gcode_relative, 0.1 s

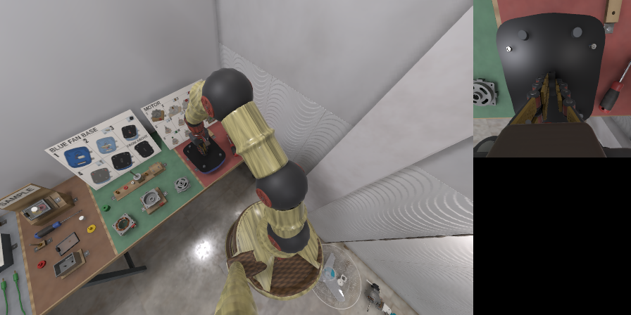R 586 194 895, 0 0 -100, 39 -92 0, 14. Camera 40 173 1704, 47 -16 -87, -32 -95 0

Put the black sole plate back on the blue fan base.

G91 G1 X0.7 Y-0.2 Z-0.4 A0.0 B0.0 C0.0 S46.3
